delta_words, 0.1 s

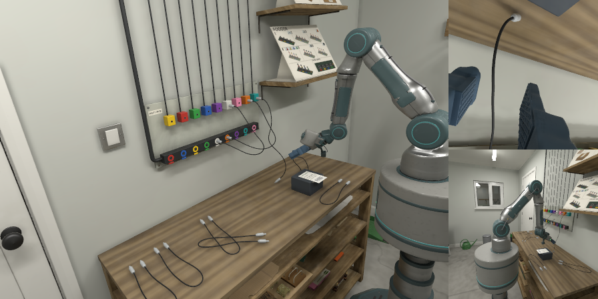R 293 542 1282, -78 56 29, -45 -17 -88, 44. Base. Camera 716, -3 35 94, 100 9 0

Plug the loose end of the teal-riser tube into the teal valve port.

R left 7 down 4 away 14 tipaway 9 ccw 1 tipleft 3 B500500500
